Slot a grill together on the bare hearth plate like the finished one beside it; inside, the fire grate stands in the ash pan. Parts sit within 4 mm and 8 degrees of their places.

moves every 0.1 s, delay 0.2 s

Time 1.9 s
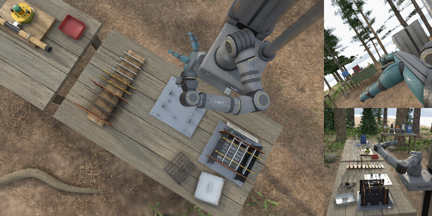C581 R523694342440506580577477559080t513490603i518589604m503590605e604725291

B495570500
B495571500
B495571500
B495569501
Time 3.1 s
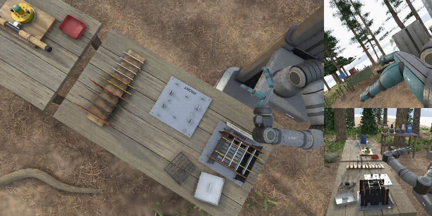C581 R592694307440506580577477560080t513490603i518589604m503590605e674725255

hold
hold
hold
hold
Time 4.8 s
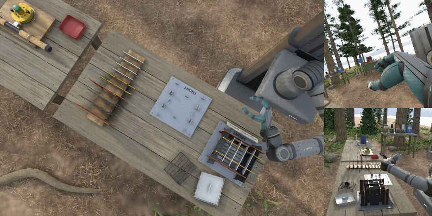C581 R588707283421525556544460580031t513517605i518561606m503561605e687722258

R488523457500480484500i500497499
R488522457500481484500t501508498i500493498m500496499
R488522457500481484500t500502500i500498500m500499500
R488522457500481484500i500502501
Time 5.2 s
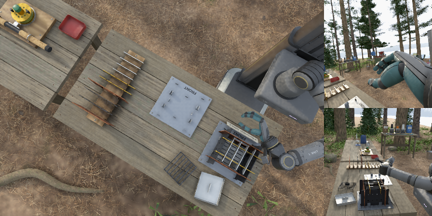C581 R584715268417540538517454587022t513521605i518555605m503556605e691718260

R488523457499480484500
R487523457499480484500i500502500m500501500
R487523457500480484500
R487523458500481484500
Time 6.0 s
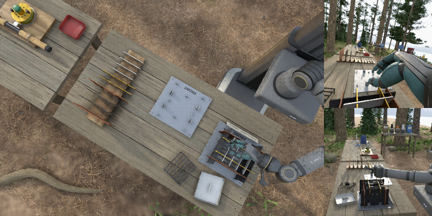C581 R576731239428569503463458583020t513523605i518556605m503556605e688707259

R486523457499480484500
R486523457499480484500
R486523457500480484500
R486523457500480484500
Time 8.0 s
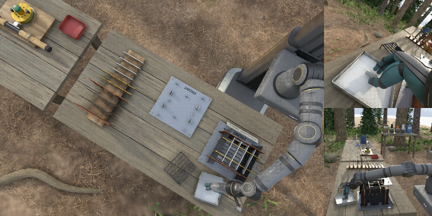C581 R563771190490595470405500531020t513523605i518556605m503556605e645708255

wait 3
R499499501
hold
hold
R497497501
R495495502
R494494502
R495495502
hold
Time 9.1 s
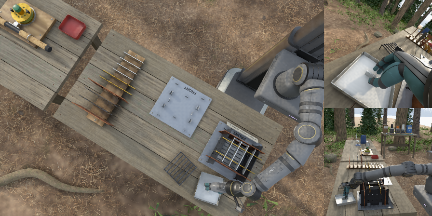C581 R563770191490595471405500531020t513523605i518556605m503556605e645708255

hold
hold
R499507500500500499500t500504500i500498500m500497500
R500515500t500506500i500495500m500495500
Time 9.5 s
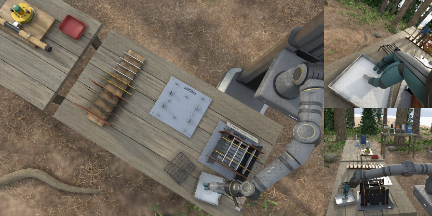C581 R561769191490595471405500531020t513523605i518556605m503556605e644708255

R500519500t500506500m500495500
R500517500t500506500i500495500m500495500
R499510500t500505500i500495500m500495500
Rt500505500i500495500m500495500
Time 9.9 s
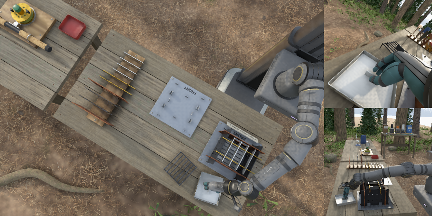C581 R562774191491595471405501531009t513529605i518551605m503551605e643711255

Rt500505500i500495500m500495500
Rt500503500i500495500m500495500
Rt500503499i500497500m500499500
Rt501515494i499492496m500497498
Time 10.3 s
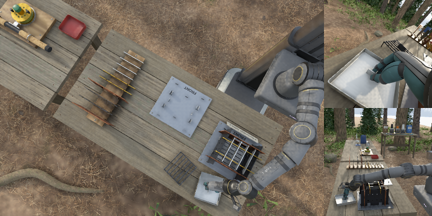C581 R561775191491595471405501531001t513532605i518546606m503545606e642711255

Rt503528486i499485491m500493495
Rt505535479i498480488m501489494
Rt504531483i499481490m501490495
Rt504524488i501485493m500492496
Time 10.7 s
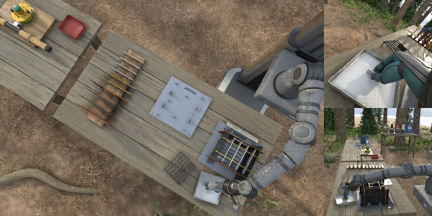C581 R561776191491595471405501531000t512534604i516544605m503545605e642711255

hold
R500498500
R500492500
R500485500t504527486i500483491m502491495
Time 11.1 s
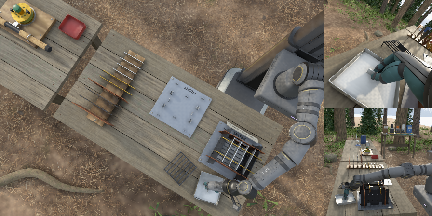C581 R561776191491595471405501531000t513535604i516544605m503545605e642711255

R500482500t504525487i501484492m502492496
R500485501t504528485i500481490m501491495
R500490501t504531482i499480489m500489494
Rt504532481i499479488
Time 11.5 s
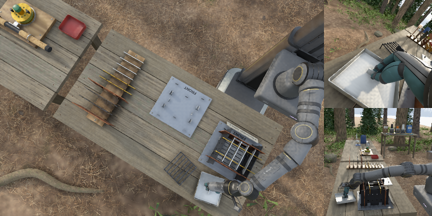C581 R561772191491595471405501531000t513535604i517544605m504545605e643710255

hold
hold
R500487500
R500475500501500501500
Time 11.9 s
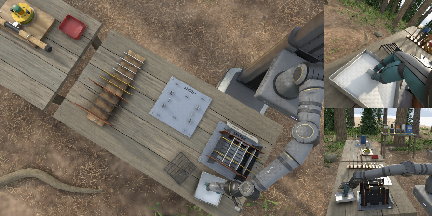C581 R561770191491595471405501531000t513535604i518544605m501544604e643708255

R500456500501500502500
R500442501501500503500
R499432502501499503500
R498430506501498503500
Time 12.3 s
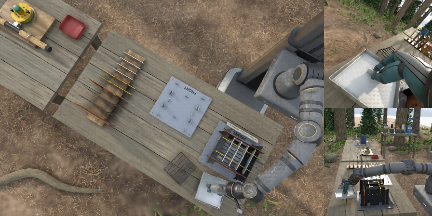C581 R562759191489595471405499531000t513535604i518544605m501544604e644703256

R493437519501493502500
R488449534500487502500
R484467548500481501500
R482483555500477500500
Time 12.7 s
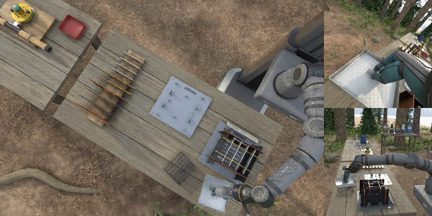C581 R560738195488595472403496525000t513535604i518544605m501544604e646690260

R481494559500476500500
R480499559500475500500
R480500559500475500500
R480499559501475500500t504532481m503489493
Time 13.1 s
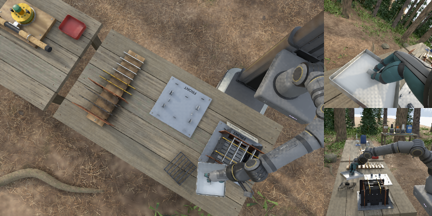C581 R554734214496595469400496499000t513535604i518544605m501544604e645672274

R480498559501475500500
R480497558500475500500
R480497558500475500500
R480497558500475500500t503532481m499489494e474499542
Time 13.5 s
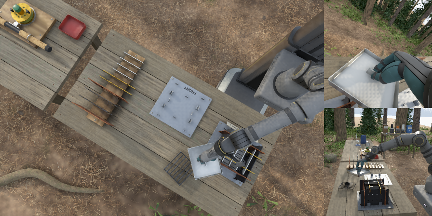C581 R549735231504595470403496474000t513535604i518544605m505544605e636665288

R480498558500475500500e475504534
R479498558499474500500e475509529
R479499559499474500500
R479499559499475500500
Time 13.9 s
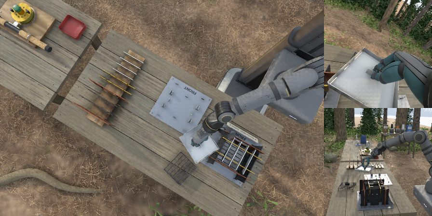C581 R543734250512595472414496449000t513535604i518544605m508545605e627664303

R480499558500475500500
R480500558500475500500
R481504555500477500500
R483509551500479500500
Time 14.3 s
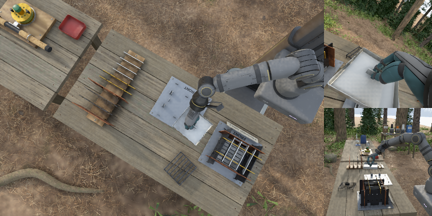C581 R536734269520595476433495426000t513535604i518544605m507545605e618669312

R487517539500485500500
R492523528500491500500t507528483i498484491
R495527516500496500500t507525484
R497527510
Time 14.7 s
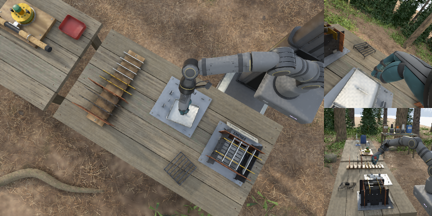C581 R530738286525595481452495413000t510542601i517538602m508546606e606682319

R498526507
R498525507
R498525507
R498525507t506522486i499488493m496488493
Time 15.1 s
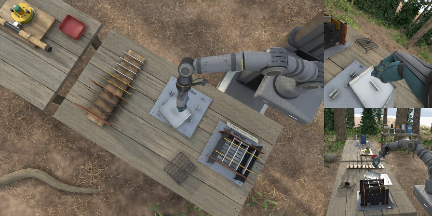C581 R530746289525595481453495412000t510542601i518538602m508547606e604685321

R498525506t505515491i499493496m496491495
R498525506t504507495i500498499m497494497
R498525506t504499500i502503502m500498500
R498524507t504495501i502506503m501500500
